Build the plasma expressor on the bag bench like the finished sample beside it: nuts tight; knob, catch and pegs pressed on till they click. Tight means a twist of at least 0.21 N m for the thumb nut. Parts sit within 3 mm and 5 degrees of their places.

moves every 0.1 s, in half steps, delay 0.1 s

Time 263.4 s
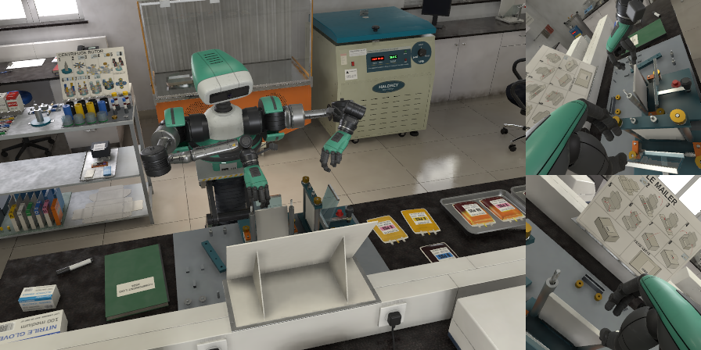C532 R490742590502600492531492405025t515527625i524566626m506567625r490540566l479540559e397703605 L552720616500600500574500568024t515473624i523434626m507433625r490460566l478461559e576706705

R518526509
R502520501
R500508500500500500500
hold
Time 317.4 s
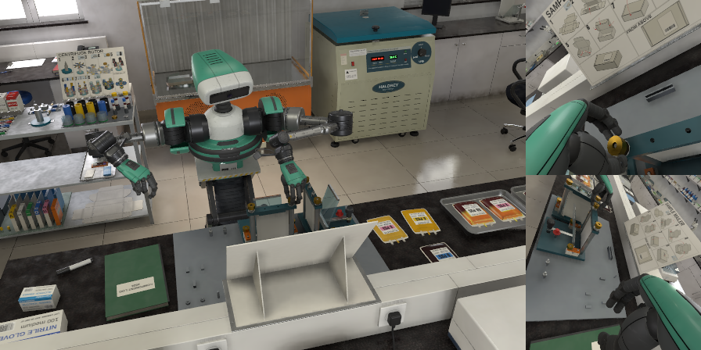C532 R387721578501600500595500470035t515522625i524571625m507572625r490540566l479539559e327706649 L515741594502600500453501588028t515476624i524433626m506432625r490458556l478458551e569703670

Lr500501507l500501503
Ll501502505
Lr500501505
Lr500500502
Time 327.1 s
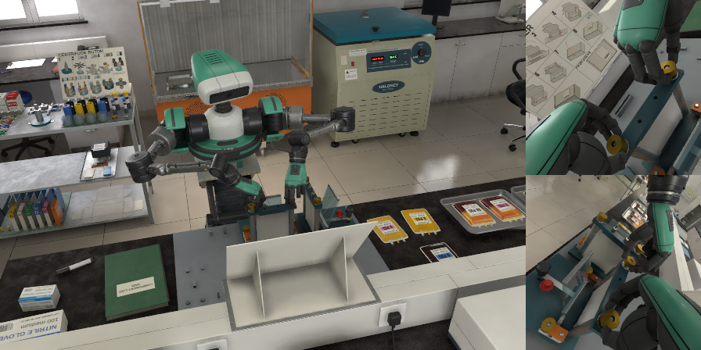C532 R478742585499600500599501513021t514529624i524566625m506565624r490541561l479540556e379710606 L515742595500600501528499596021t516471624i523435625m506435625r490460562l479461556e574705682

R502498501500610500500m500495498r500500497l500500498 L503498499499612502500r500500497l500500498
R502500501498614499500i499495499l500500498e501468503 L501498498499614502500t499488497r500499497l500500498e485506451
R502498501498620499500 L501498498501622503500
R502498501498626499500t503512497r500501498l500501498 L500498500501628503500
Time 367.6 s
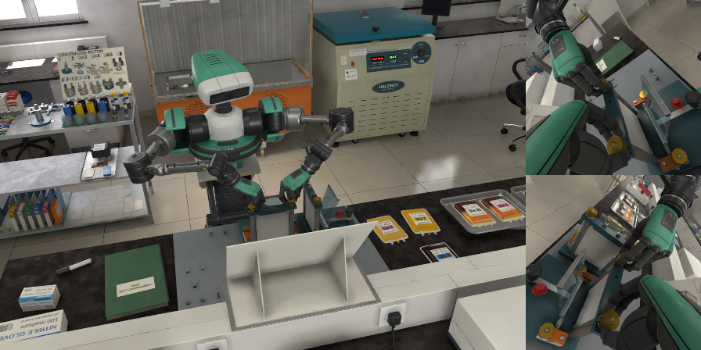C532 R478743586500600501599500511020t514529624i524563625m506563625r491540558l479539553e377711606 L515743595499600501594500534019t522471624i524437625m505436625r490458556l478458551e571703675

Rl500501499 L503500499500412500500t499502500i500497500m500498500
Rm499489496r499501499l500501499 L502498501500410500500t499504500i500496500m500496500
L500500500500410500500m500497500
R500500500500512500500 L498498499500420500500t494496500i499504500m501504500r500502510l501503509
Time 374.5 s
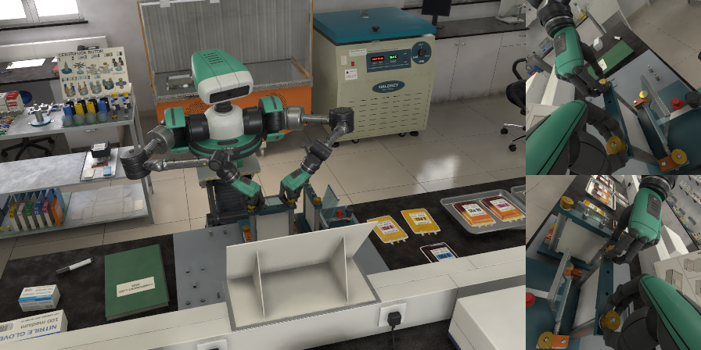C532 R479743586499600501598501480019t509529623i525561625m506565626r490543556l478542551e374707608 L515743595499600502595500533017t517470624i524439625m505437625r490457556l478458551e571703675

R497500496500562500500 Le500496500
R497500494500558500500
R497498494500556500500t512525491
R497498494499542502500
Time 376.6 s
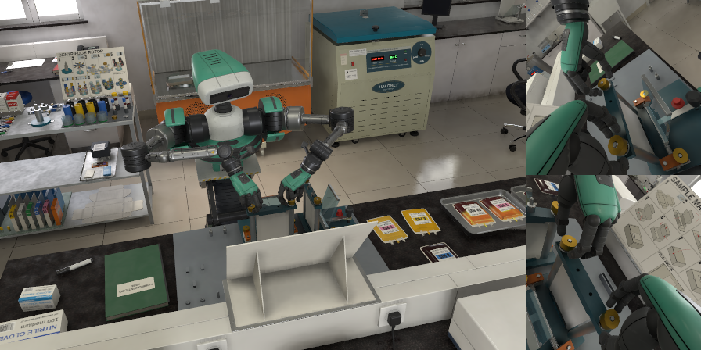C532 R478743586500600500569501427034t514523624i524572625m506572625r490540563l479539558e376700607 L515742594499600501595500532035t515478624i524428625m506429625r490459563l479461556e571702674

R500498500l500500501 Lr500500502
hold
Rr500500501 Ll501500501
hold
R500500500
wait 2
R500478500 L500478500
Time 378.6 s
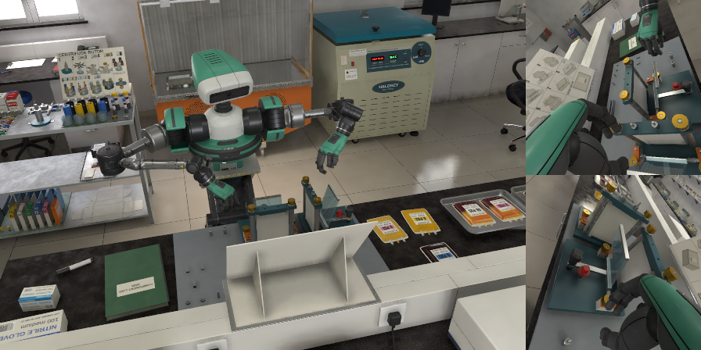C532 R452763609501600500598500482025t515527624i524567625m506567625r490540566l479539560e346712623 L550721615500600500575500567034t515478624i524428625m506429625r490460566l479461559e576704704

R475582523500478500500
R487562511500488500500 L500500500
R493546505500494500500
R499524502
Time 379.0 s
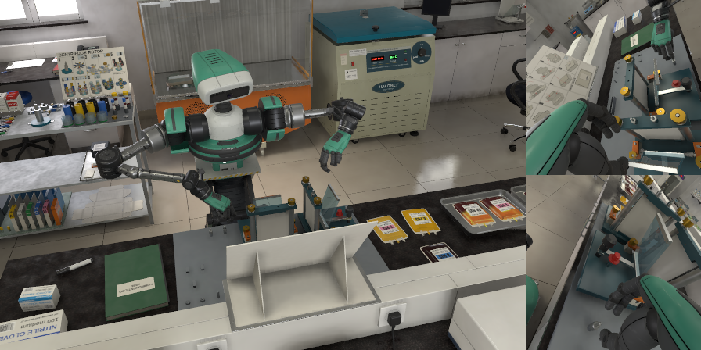C532 R448778614501600501600499495026t515526624i524567625m506567625r490540566l479539560e342718628 L552720616500600500574500568034t515478624i524428625m506429625r490460566l479461559e576705705

hold
R500500500
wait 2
R500514500
R500528500502502501500
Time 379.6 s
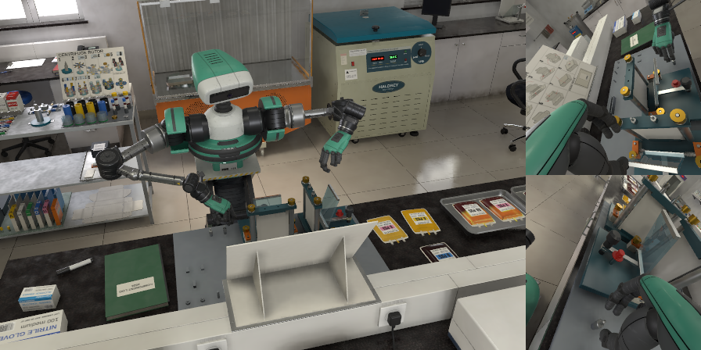C532 R448780614501600500600499496026t515526624i524567625m506567625r490540566l479539560e342719628 L552720616500600500574500568034t515478624i524428625m506429625r490460566l479461559e576705705

R500534500e505508496
R500528500e505502496
R500524500
R499522502t500502500i500497500m500497500
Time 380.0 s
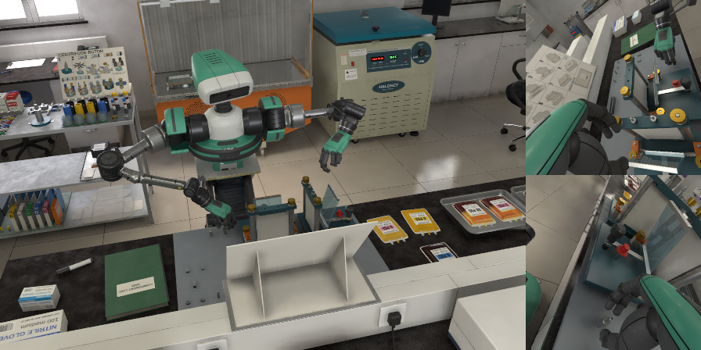C532 R448786614500600501600500495026t515526624i524567625m506567625r490540566l479539560e343720627 L552721616500600500574500568034t515478624i524428625m506429625r490460566l479461559e576705705

Rt500504500i500494500m500495500
R500506500m500495500
Rt500504500i500494500m500495500
Rt500503500i500494500m500495500
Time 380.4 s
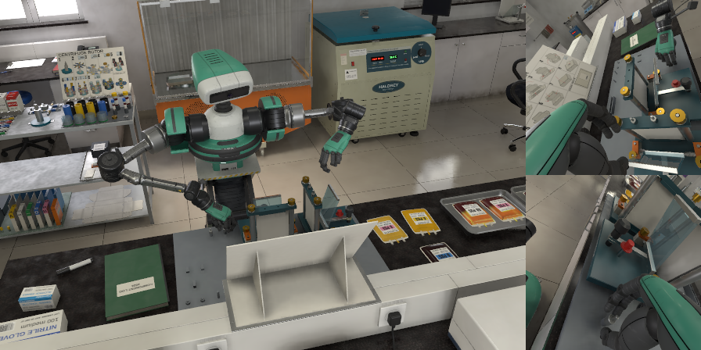C532 R448789614500600501600500495019t515529624i524562626m506563625r490540566l479539560e343721627 L552720616500600500574500568034t515478624i524428625m506429625r490460566l479461559e576705705

Rt500503501i500494500m500495500
Rt500503501i499494500m500495500
Rt500504500i499494500m500495500
Rt500506500i500498500m500499500
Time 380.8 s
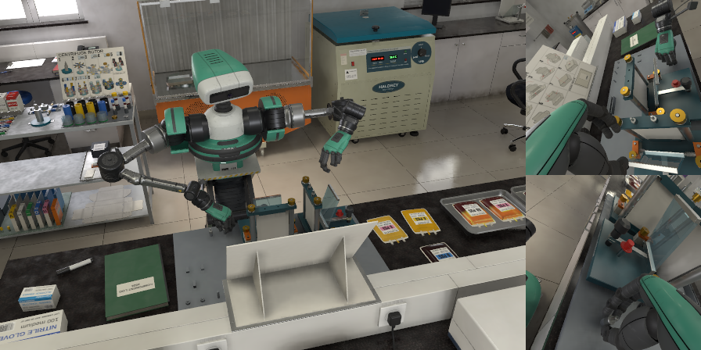C532 R448789614500600501600500495009t515532625i524556626m506558626r490540566l479539560e343721627 L552720616500600500574500568034t515478624i524428625m506429625r490460566l479461559e576705705

Rt500504499i500497499m500498499
Rt501508498i499495498m500496498r500500499l500500499
Rt501511496i498493497m499493497r500500497l501500497
R500496500t501512496i498493497
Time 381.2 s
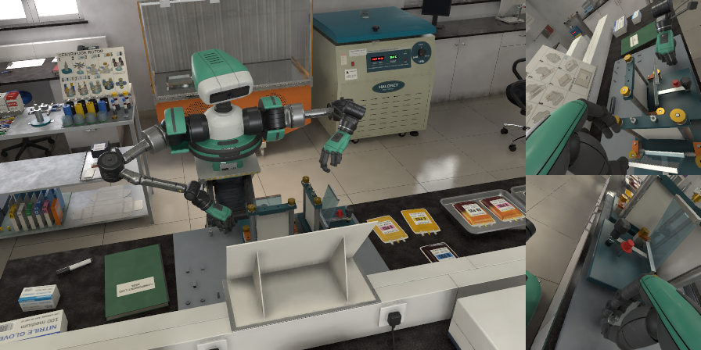C532 R448789614500600501600500495006t515534625i524554626m507557626r490540566l479539559e343721627 L552720616500600500574500568034t515478624i524428625m506429625r490460566l479461559e576705705

R500482500r500500497
R501462498m500494497r500500497l501500498
R509438496l500500498
R521422490r500500497l500500498
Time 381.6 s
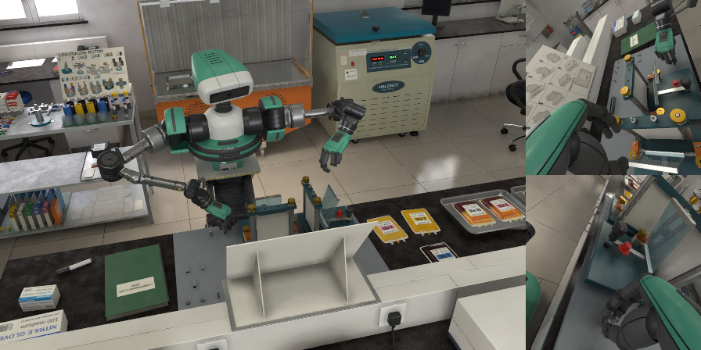C532 R448786614500600501600500495005t515535624i524553625m506556626r490540562l479539556e343720627 L552720616500600500574500568034t515478624i524428625m506429625r490460566l479461559e576705705

R540404480r500500497l500500498
R555392472
R568386465r500501497l500501498e562458446
R577388461e574454444
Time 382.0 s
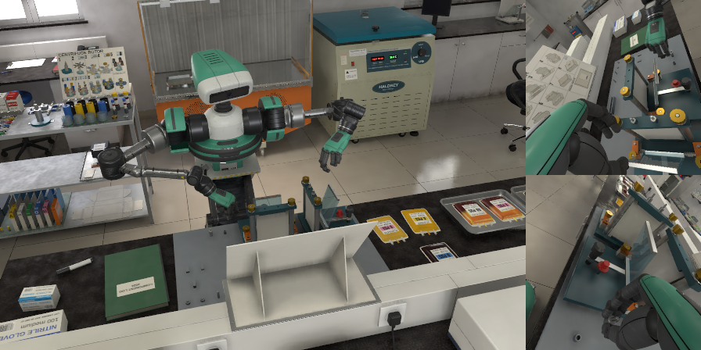C532 R455768610500600501600500495005t515535625i524553625m506556626r490540559l479539554e347715622 L552720616500600500574500568034t515478624i524428625m506429625r490460566l479461559e576705705

R587398455e589456445
R596406455r500501499l500501499
R604420455498500499500
R612434457
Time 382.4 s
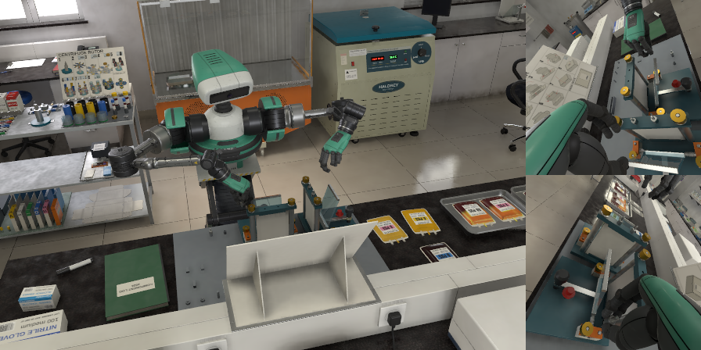C532 R471747601500600501600500495005t515535625i524553625m506556626r490541557l478541552e364707611 L552720616500600500574500568034t515478624i524428625m506429625r490460566l479461559e576705705

R614448462r499501499l500501499
R607462468e612476484
R587486475e590484492
R564508481
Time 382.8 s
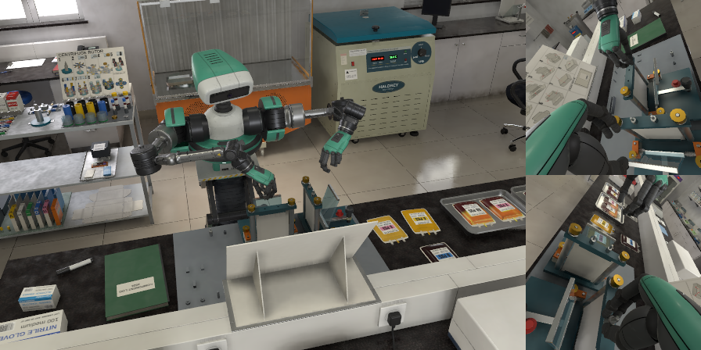C532 R493736594499600501600501495005t515535625i524553625m506556626r490542556l478542551e387702605 L552721616500600500574500568034t515478624i524428625m506429625r490460566l479461559e576705705

R535526489
R515530492
R502522496
hold
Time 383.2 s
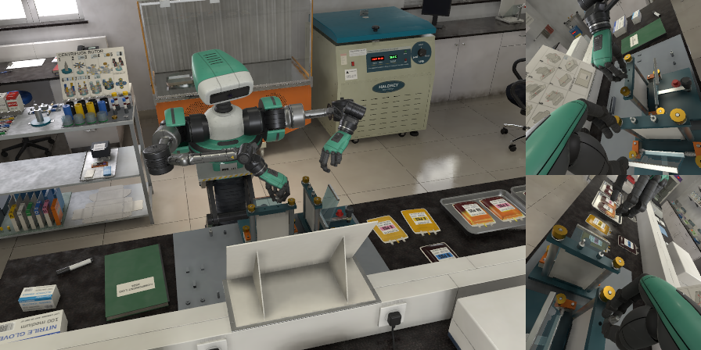C532 R502740591500600500600500495005t515535625i524553625m506556626r490542556l478542551e397702605 L552720616500600500574500568034t515478624i524428625m506429625r490460566l479461559e576705705

hold
R500500500
hold
R500502500499500502500
R501506503497500505500
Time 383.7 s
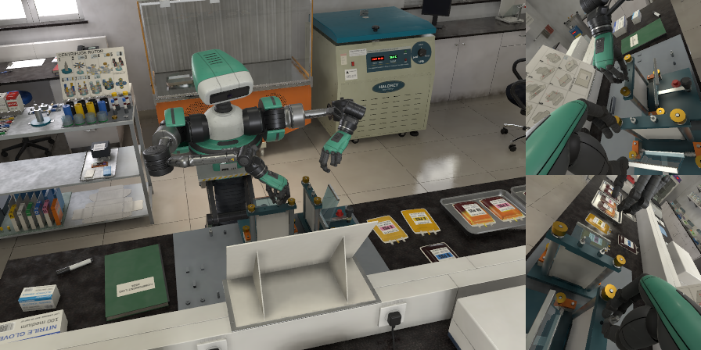C532 R502741591500600500600500495005t515535625i524553625m506556626r490542556l478542551e396703605 L552720616500600500574500568034t515478624i524428625m506429625r490460566l479461559e576705705

R501508503495500506500
R501508503
R501508503
R499508502
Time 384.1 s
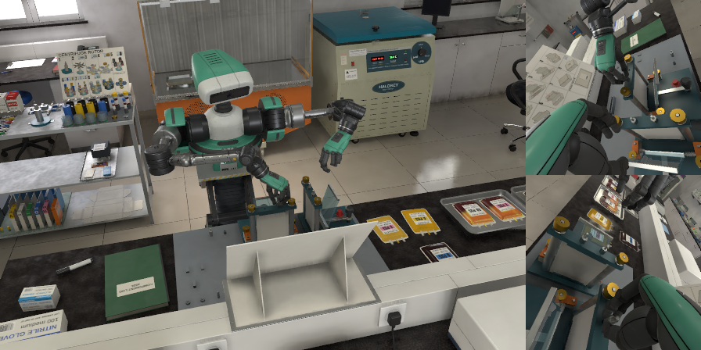C532 R503743591497600498600503495005t515535625i524553625m506556625r490542556l478542551e397702605 L552720616500600500574500568034t515478624i524428625m506429625r490460566l479461559e576705705

R500508500
R500510500
hold
hold
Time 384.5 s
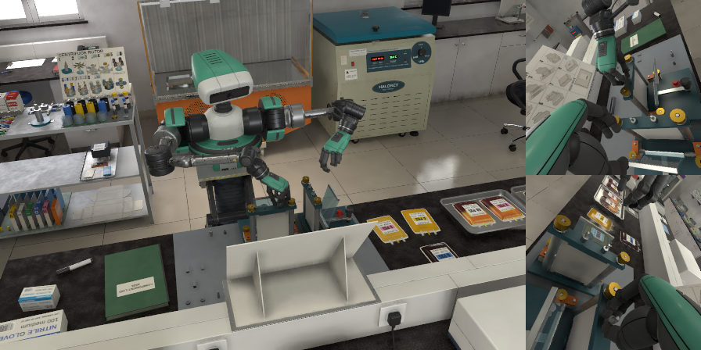C532 R503744591497600498600503495005t515535624i524553625m506556625r490542556l478542551e397703605 L552720616500600500574500568034t515478624i524428625m506429625r490460566l479461559e576705705

hold
Rt501514495m500493496r500501500
R498502499t501513496m500493497
Rt500504499i499498499m500498499r500501500
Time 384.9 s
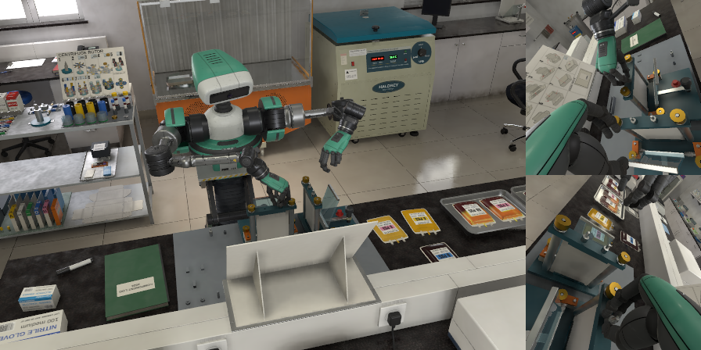C532 R503744591497600498600503495004t515535624i524553625m507556625r490542556l478542551e397703605 L552720616500600500574500568034t515478624i524428625m506429625r490460566l479461559e576705705

Rt500499500i500501500m499500500r500499500
Rt500498500i500501500m499501500r500499500
Rt500498500i500502500m500502500
Rt500498500i500502500m500503500
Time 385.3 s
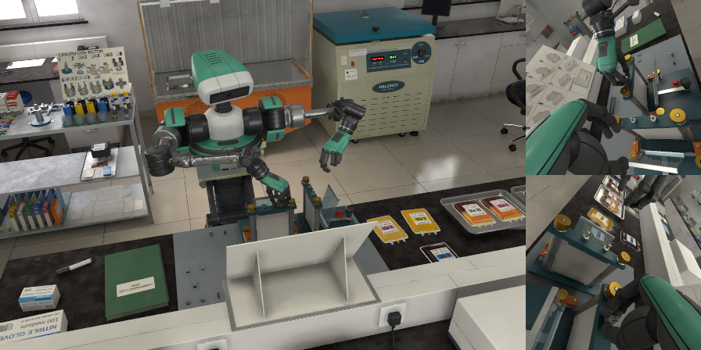C532 R503744591497600498600503495008t515533625i524555626m506557625r490542556l478542551e397703605 L552720616500600500574500568034t515478624i524428625m506429625r490460566l479461559e576705705

Rt500495500i500507500m500506500r500500501l500499501
Rt500497500i500509500r500499502
R500498500t500499500r500499506l501498505
Ri500503500r500499504l501499503
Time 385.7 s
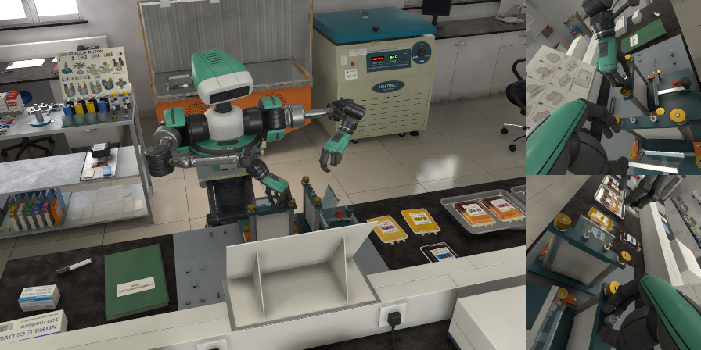C532 R503744591497600498600503495018t515529625i524562625m506563625r490541557l478541552e397703605 L552720616500600500574500568034t515478624i524428625m506429625r490460566l479461559e576705705

Rl501499506
R498492499504500497500r500501504
R496486498505500494500t500504500i500497500m500497500r500500505l501499504
Rt500506500i500495500m500495500
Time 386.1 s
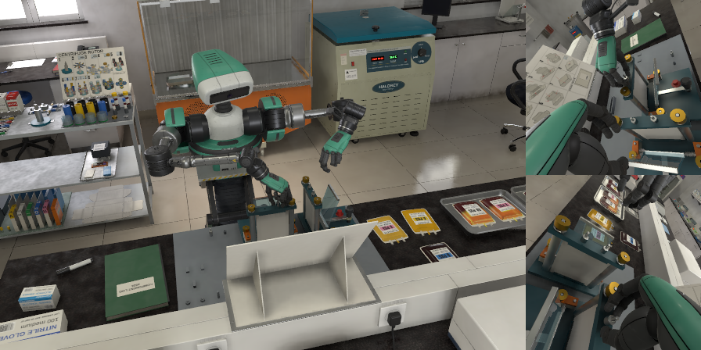C532 R503743591498600499600502495019t515530625i524564625m506563625r490541563l479540558e397703605 L552720616500600500574500568034t515478624i524428625m506429625r490460566l479461559e576705705

Ri500495500
Rt500505500i500494500m500495500
Rt500505500i500494500m500495500
Rt500500499i499494500m500497500
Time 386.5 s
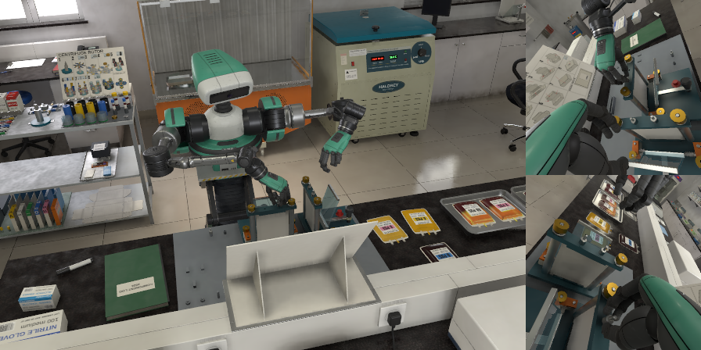C532 R502742591500600500600500495008t515535625i524558626m506558626r490540566l479539559e396704605 L552720616500600500574500568034t515478624i524428625m506429625r490460566l479461559e576705705

Rt501507498i499497499m500498499
R500500500t502516494i498495497m500494496r500500498l500501498
Rt502523492i498492496m500492495r500500497l500500497
Rt502517494i498493497m500493496l501500497
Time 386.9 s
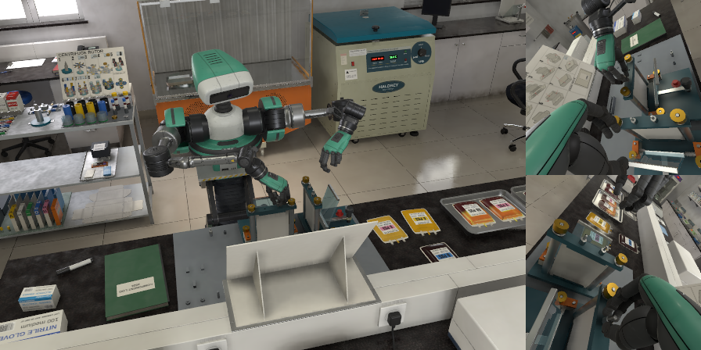C532 R502742591500600500600500495005t515537624i524557626m506557625r490540565l479539558e396704605 L552720616500600500574500568034t515478624i524428625m506429625r490460566l479461559e576705705

Rr500500497l501500497
R500502500i498492497m499492496r500500497
R500506500t501516494l500500498
R500512500r500500497l500500498
R500516500t502518493i498490496m500491496l500500498
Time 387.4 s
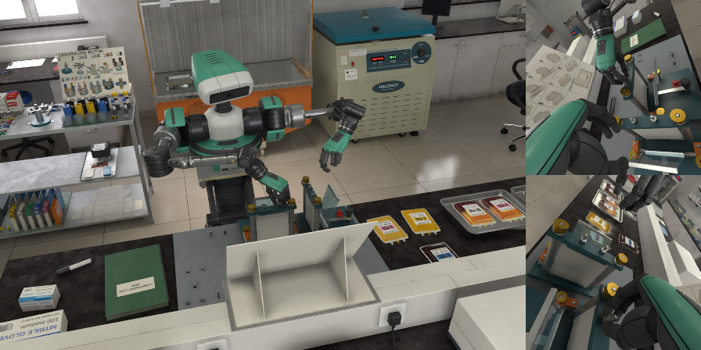C532 R502743591500600500600500495004t515538624i524557625m506557625r490540561l479539555e396704605 L552720616500600500574500568034t515478624i524428625m506429625r490460566l479461559e576705705

R500520500t502520492i498489496m500490496r500501497l500501498
R500524500t502521491m500490495l500501498
R500526500
R500528500r500501499l500501499
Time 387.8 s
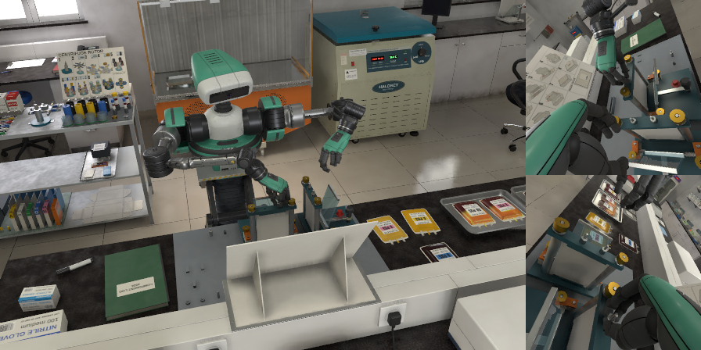C532 R502744591500600500600499495003t515539624i525556625m506557625r490541558l479540552e396705604 L552720616500600500574500568034t515478624i524428625m506429625r490460566l479461559e576705705

R500524500
hold
R502516501r499501499l500501499
R502510501t502516494i497493497m500493497e504496500
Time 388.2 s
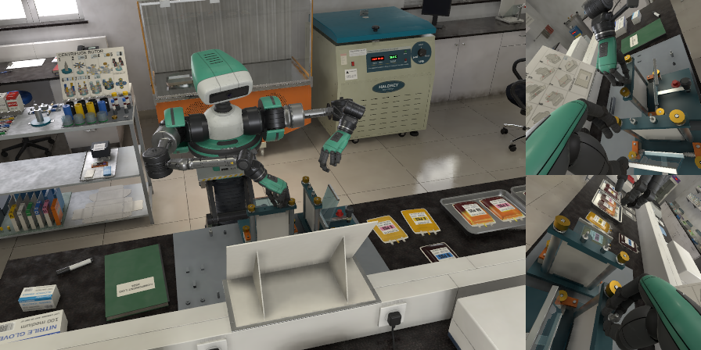C532 R502745591501600500600499495003t515539623i525556625m506557624r490542557l478541551e396706604 L552720616500600500574500568034t515478624i524428625m506429625r490460566l479461559e576705705

R502508501t501505498i499498499m500497499r500501500l501500500e504494500
Rt500499500i500501500m500501500r501499501l500499501
Rt500499500
Rt500499500i500502500m500502500
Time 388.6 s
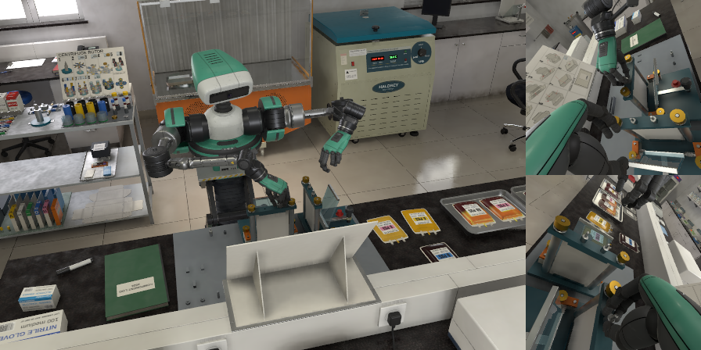C532 R502745591500600500600500495005t515537624i525556625m506557624r490542556l478541551e396704604 L552720616500600500574500568034t515478624i524428625m506429625r490460566l479461559e576705705

R500506500t500499500i500503500m500503500
Rt500496500i500508500m500506500r500500501l501500501
Rt501494500i500508500m500507500r499499504
Rt501492501i499508501m501504501r499499503l501499505
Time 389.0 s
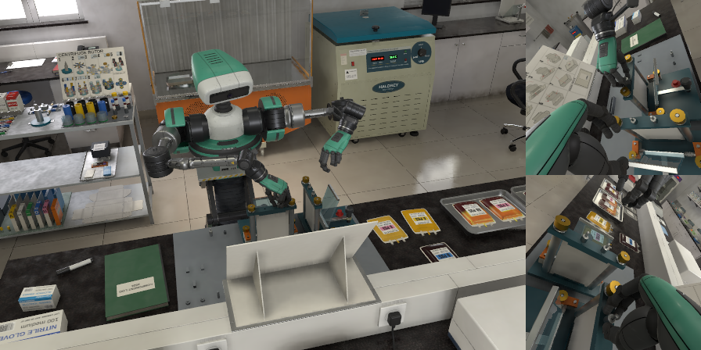C532 R502745591500600500600500495011t515535623i525561625m506562624r491541558l478541552e396704604 L552720616500600500574500568034t515478624i524428625m506429625r490460566l479461559e576705705

Rt501492501i499506501m501501501r499499506
Rt500493501r500500505l500499503
R499496502t500503500i499500500m500499500r500500504l500499504
R500488500t501511498i500495499m500497498r500501500l500500501
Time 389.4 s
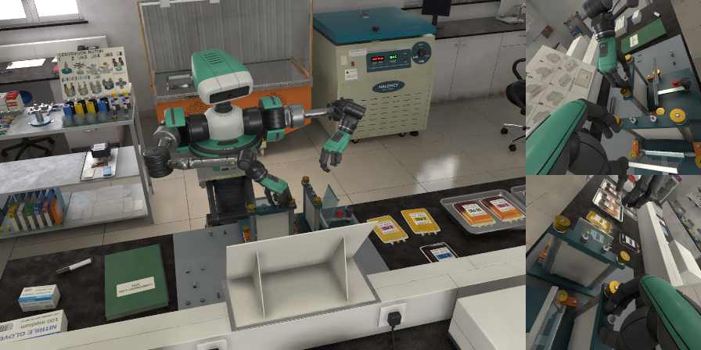C532 R502745591500600500600500495022t515528624i523566625m506564625r490540564l479540557e396704604 L552720616500600500574500568034t515478624i524428625m506429625r490460566l479461559e576705705

R500488500t501520495i499491498m499493497r500500497l500501498
Rt502519494i499490498m499492497r500500497l501501497
Rt499492502i501503501m500503502r500500502l500500502
Rt499489503r500500502l500500502
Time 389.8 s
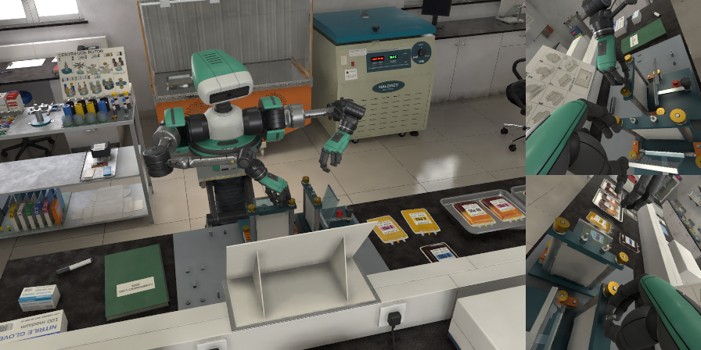C532 R502743591500600500600500495005t516539622i523560624m506558623r490540562l479540556e396704605 L552720616500600500574500568034t515478624i524428625m506429625r490460566l479461559e576705705

Rt499487502i501505501m501507503r500500502l500500502
Rt500495501i500502501m500502501r500500502l500500501
R500496500t500500499
R498478499i500499500
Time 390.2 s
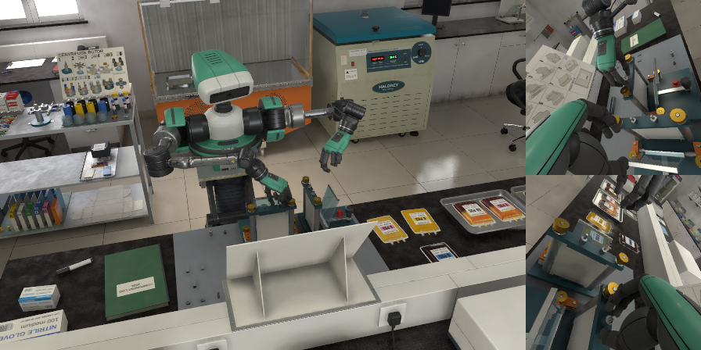C532 R503743591500600500600500495022t515527625i524565626m506565626r490540565l478540559e396704605 L552720616500600500574500568034t515478624i524428625m506429625r490460566l479461559e576705705

R497458501t500500499i500501500m500502500l501499501
R487450504500498500500t500497500i500503499m500503499
R470458509500496500500
R445482514500494500500i500502500m500502500
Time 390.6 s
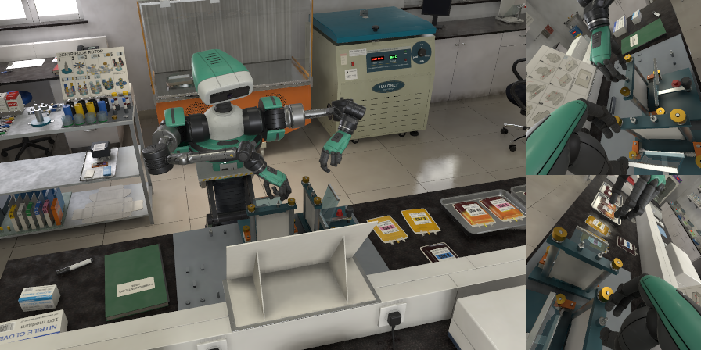C532 R501736591500600500600500496024t515527624i524566625m506566625r490540566l479539560e396701605 L552720616500600500574500568034t515478624i524428625m506429625r490460566l479461559e576705705

R424506521500492500500e426506504
R403532526500490500500e402518510
R392548530500488500500e393528519
R389560532502488501500e389538528
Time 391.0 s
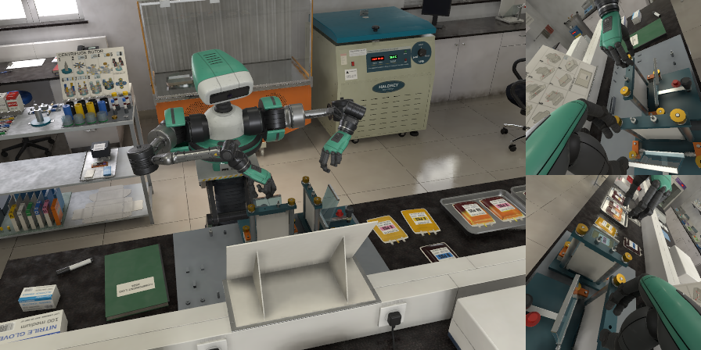C532 R485738596500600499600500501027t515526624i524568626m506568625r490540566l479539560e382702606 L552721616500600500574500568034t515478624i524428625m506429625r490460566l479461559e576705705

R389562532502486501500e390538538
R389568532502486501500e395538547
R387568531502486501500e398534557
R389572532502486501500e402530566
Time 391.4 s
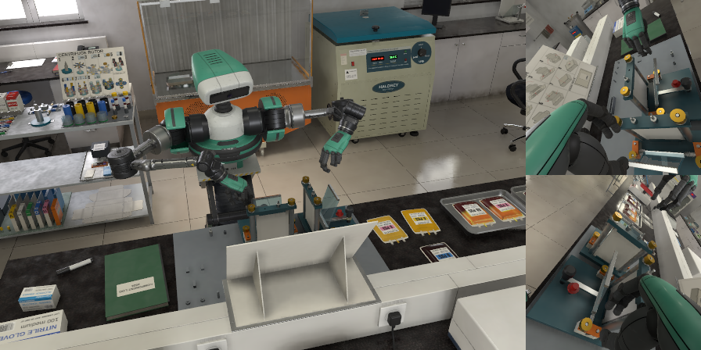C532 R463751602501600500599499510027t515526624i524567626m506568625r490540566l479539560e360710613 L552720616500600500574500568034t515478624i524428625m506429625r490460566l479461559e576705705

R392574530502488501500e411524571
R399580529501488503500
R410580525501490503500
R432576519502492501500
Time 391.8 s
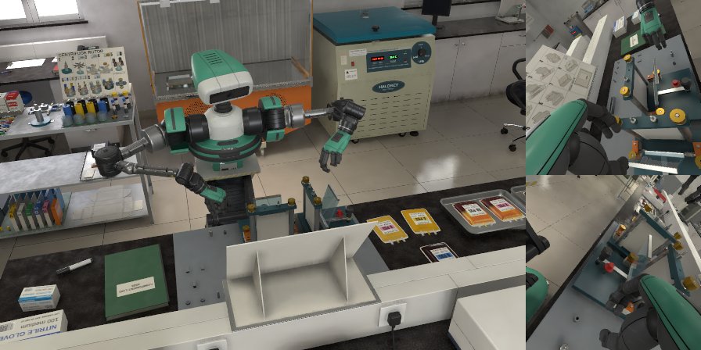C532 R442765608501600500598499518027t515526624i524567626m506568625r490540566l479539560e342715627 L552720616500600500574500568034t515478624i524428625m506429625r490460566l479461559e576705705

R452568514500494500500
R476556508
R489542503
R498524499
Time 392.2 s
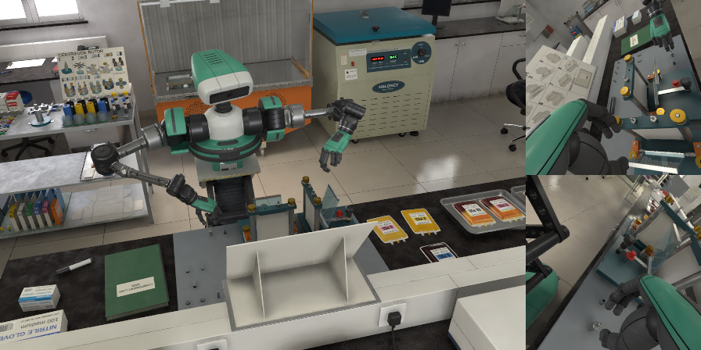C532 R434778611501600500598499522027t515526624i524567626m506568625r490540566l479539560e335718636 L552720616500600500574500568034t515478624i524428625m506429625r490460566l479461559e576705705

hold
R500500500
hold
hold
R502514501502500501500
